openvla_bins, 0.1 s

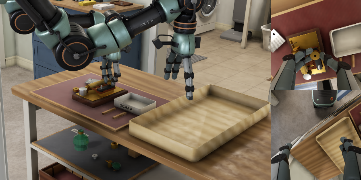R 121 -17 1230, -4 93 38, -26 -37 89, 126, tips 0 -75 146, 12 74 147, -12 74 147. L -93 -36 1730, -4 93 38, 52 34 -79, 16, tips 0 17 145, 12 -16 147, -12 -17 146. Base. Camera 693, 4 -93 -37

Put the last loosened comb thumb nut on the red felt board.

128 128 128 128 128 128 255 128 128 128 128 128 128 128 128 128 128 128 128 130 90 113 3 128 128 128 128 128 128 128 128 128 128 128 128
